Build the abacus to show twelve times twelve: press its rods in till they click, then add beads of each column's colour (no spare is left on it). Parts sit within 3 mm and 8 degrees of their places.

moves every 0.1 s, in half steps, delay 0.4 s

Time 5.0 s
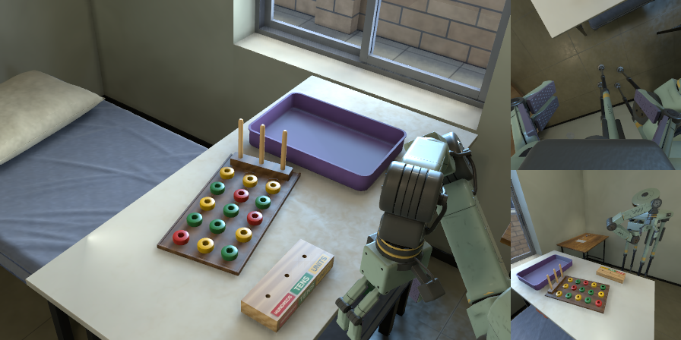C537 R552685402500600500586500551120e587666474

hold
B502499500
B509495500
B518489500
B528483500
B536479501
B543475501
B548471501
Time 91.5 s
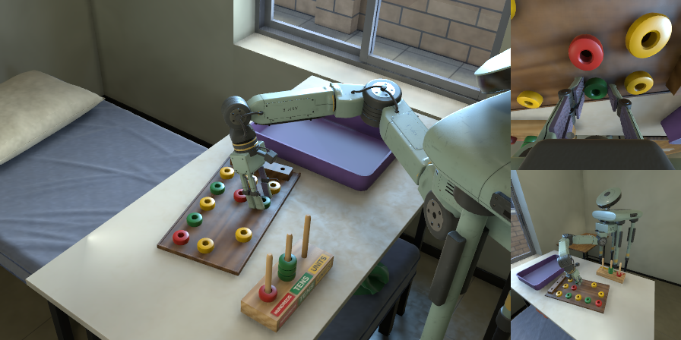C537 R508758557528594480558500581040e581697577

R500474500
R502450497
R505426482
R508418462
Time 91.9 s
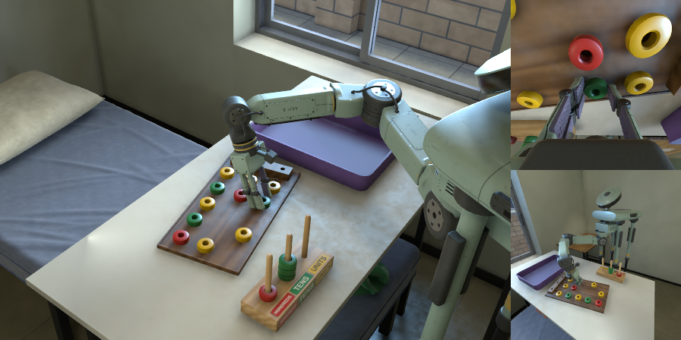C537 R508758557528594480558500581039e581697577

R510424437e503454488
R515438419e499458487
R517446408e497462486
R517448408
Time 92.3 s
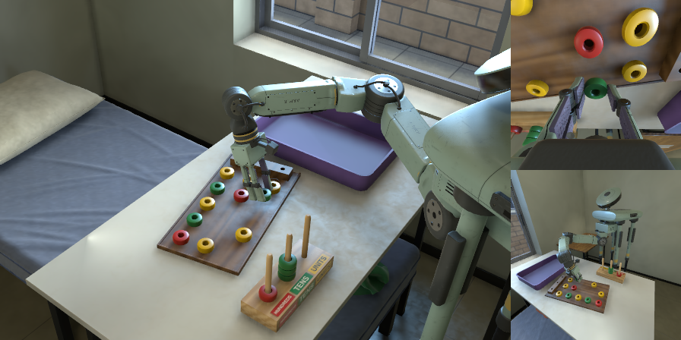C537 R509748555527594480558500581039e582692577

R516448406
R517450408
R516448406
R515448407
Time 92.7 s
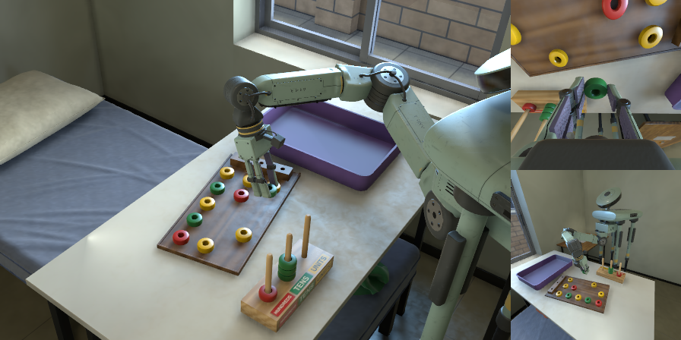C537 R511734540527594481558500581039e582683574

R517448408e470486480
R517452408e466490478
R517470404e465490477
R516490406e454510479
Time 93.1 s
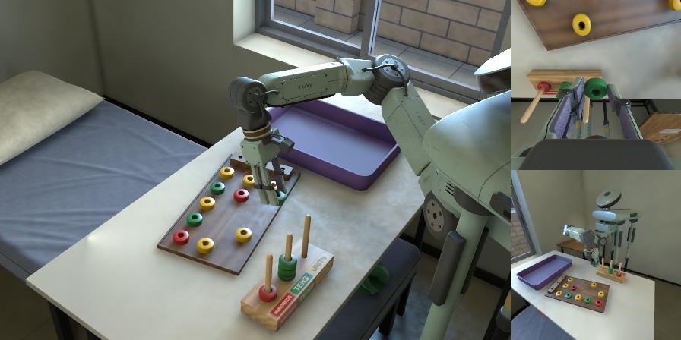C537 R515723519527594481558500581039e579676570

R514508423e458520487
R509516446
R504512472
hold
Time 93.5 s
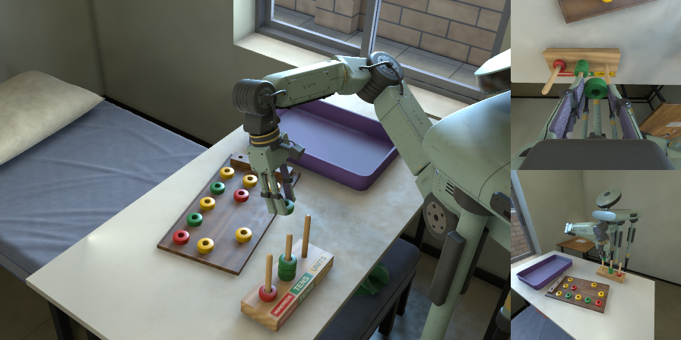C537 R519713499527594481558500581039e573672565

hold
hold
hold
R499514502
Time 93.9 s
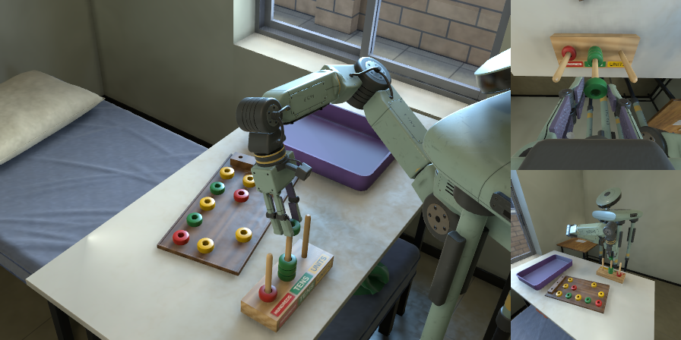C537 R521715487528594481558500582039e566675562

R498528503
R501538503
R500544500
R500562500
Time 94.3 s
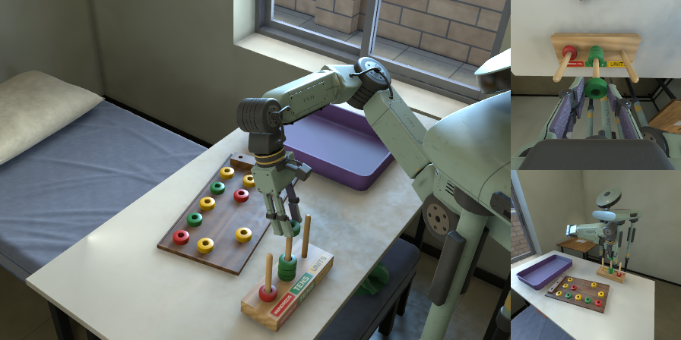C537 R521715487528594480558500581039e566675563

R500574500
R500564500e499524509
R500540500
R500518500
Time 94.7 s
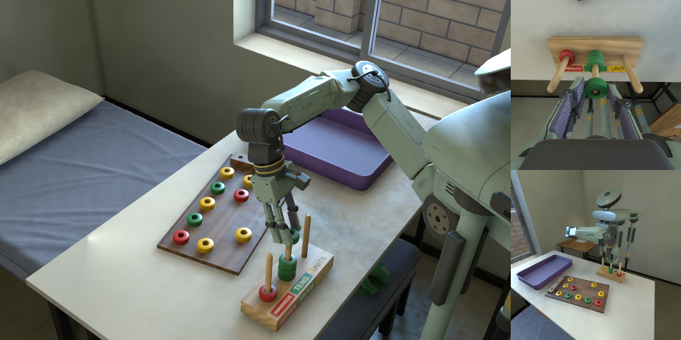C537 R521723487528594480558500581039e566679564

hold
hold
R500500500500500500511
hold
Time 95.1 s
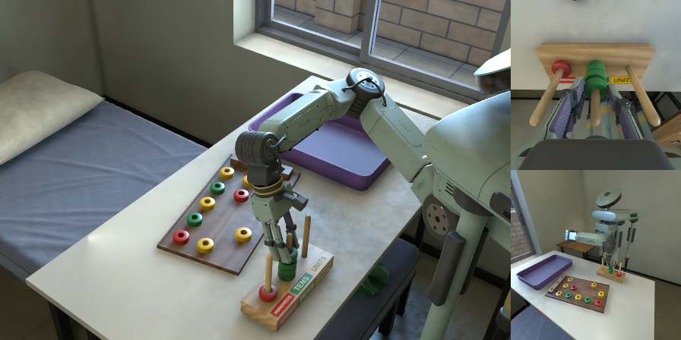C537 R521736487528594480558500581039e565684566

hold
hold
R498498503
R486484510
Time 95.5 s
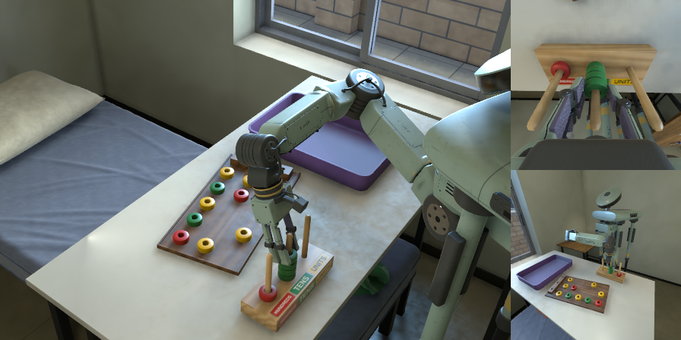C537 R521736487528594480558500581040e565684566

R474472521
R461478541
R451496561
R450520573
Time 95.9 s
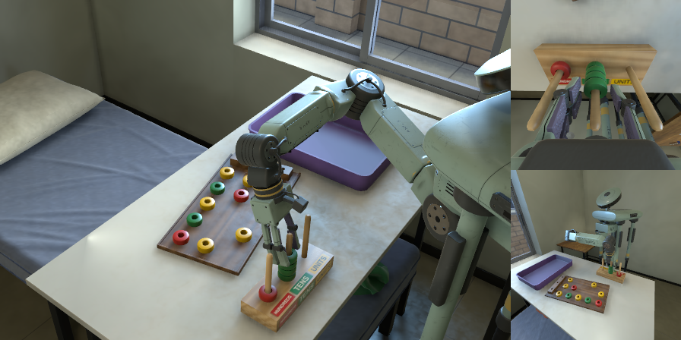C537 R521736488528594480558500581050e565684566

R455540576e504524512
R458548575e504526512
R459548578e502530511
R460548576e500528507
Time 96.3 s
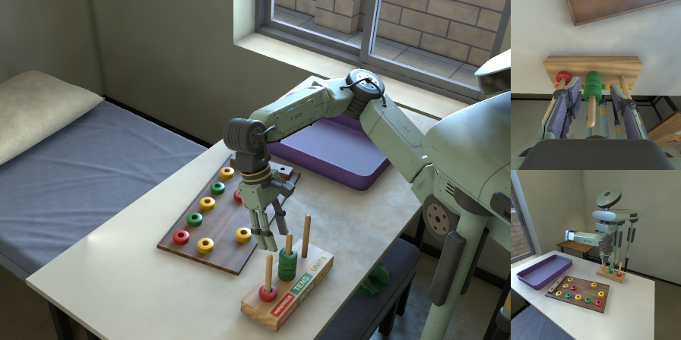C537 R514732494528594480558500581050e565685566

R459546574
R468536556
R479524539
R489512521
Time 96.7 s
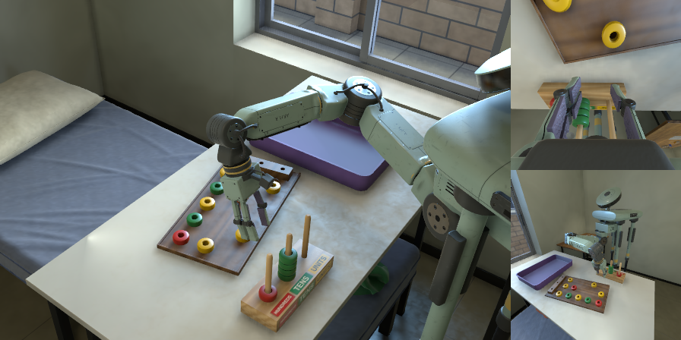C537 R504740510528594480558500581050e565691568

hold
R500502500
hold
hold
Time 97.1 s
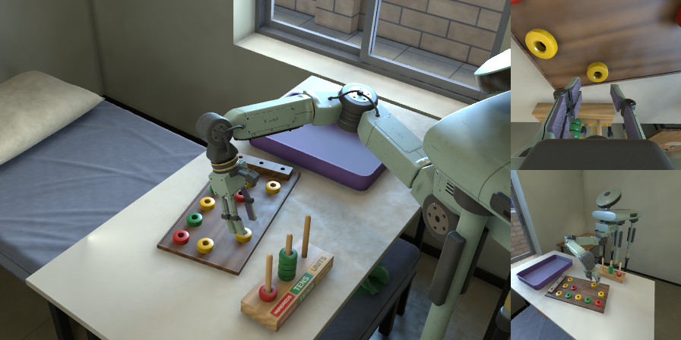C537 R497749525528594480558500581050e564696569

hold
R499516502
R499532502
R500538500
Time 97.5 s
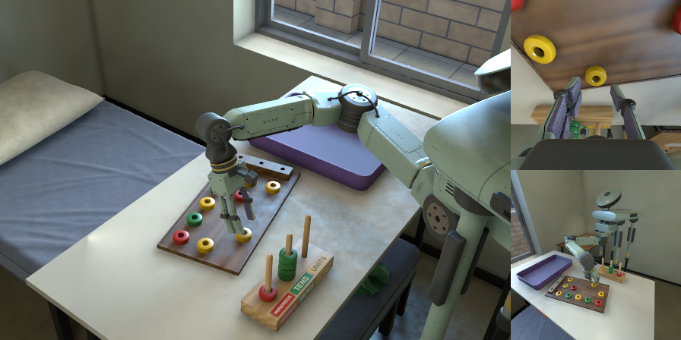C537 R496750526528594480558500581050e564696569

R500532500
R500520500
R500508500
hold
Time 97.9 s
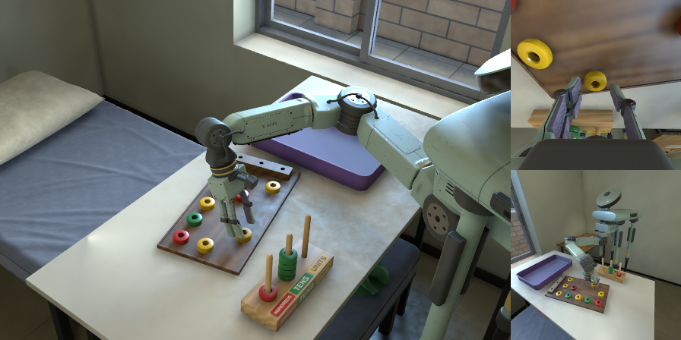C537 R496754526528594480558500581050e564698569

hold
R500500500500500500460
R500500500500500500460
R500500500500500500460
R500500500500500500460
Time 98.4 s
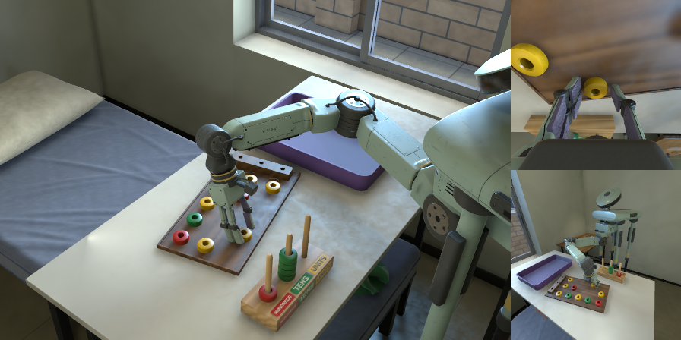C537 R496758526528594480558500581050e564700570

R500500500500500500490
R500500500500500500490
R500500500500500500490
hold
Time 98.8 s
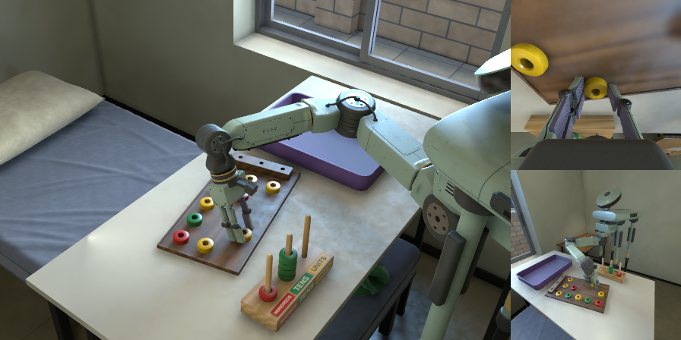C537 R496758526528594480558500581040e564700570

R500496500
R500474500
R501450498
R512424493
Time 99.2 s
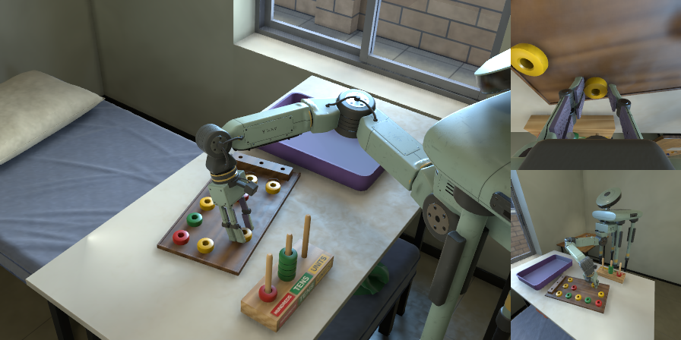C537 R496758526528594480558500581039e564700570

R524410485
R541410474e523450501
R555416464e529450502
R560422460e534454503
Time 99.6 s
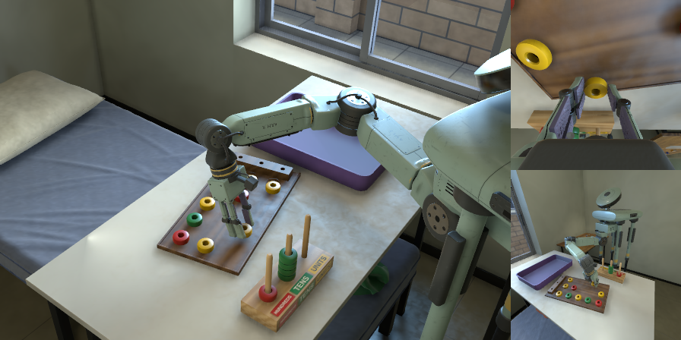C537 R496752526528594480558500581039e564697569

R560424460e533454500
R562424459
R565428459
R571444453
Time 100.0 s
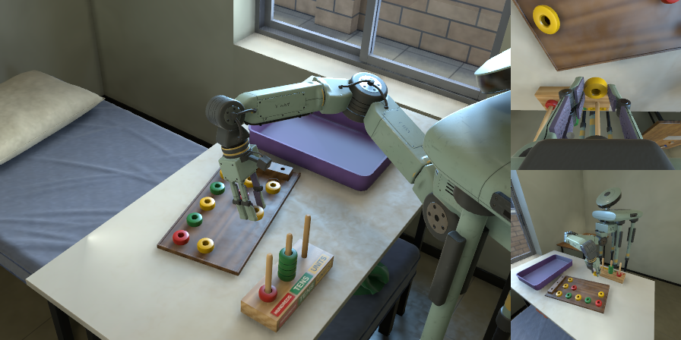C537 R504734520527594481558500581039e569687570

R575468451
R565494459
R546510470
R523512484e512498503
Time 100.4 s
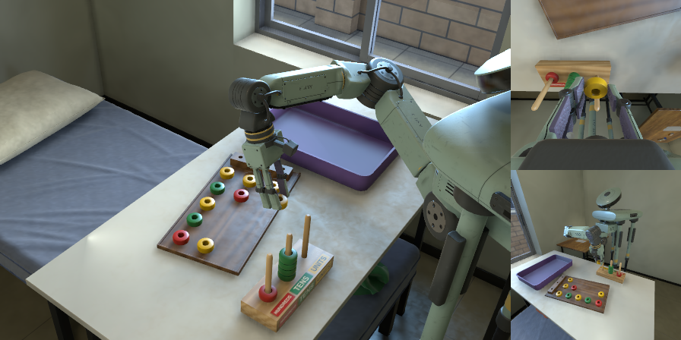C537 R517718512527594481558500581039e577678570

hold
R501500498
R500500500
hold
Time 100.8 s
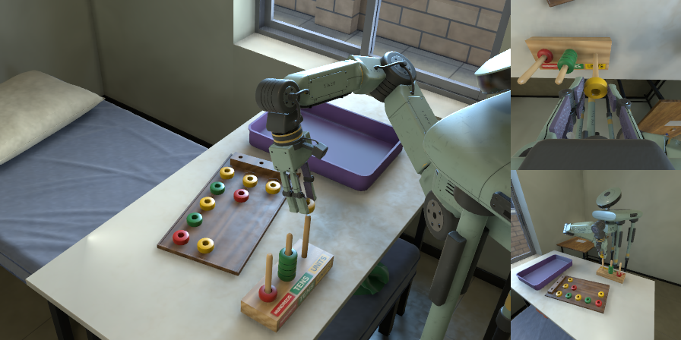C537 R531715503527594481558500581039e583675571

hold
R497510501
R493522503
R494530501
R497536501
